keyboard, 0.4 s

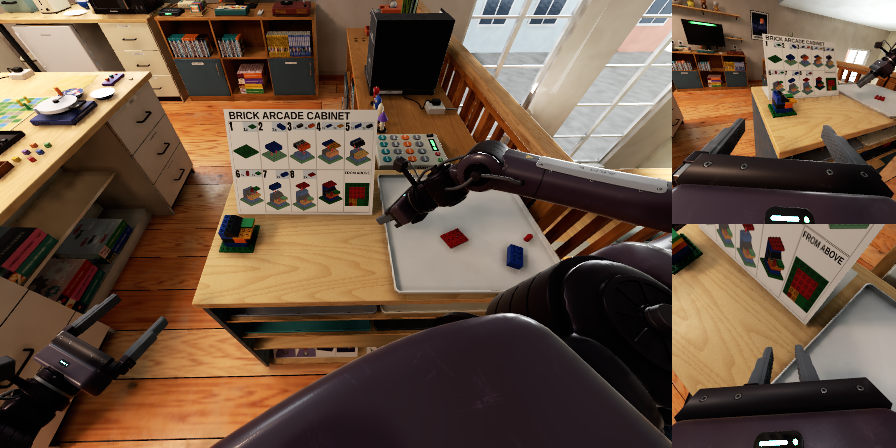R 132 519 445, -40 85 36, 65 -1 76, 31. L -379 485 174, 36 19 91, 93 0 -37, 110. Base. Head -31 51. Camera 615, 0 78 63, 100 0 0

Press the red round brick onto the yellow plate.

R> d95 f5 s3 e10
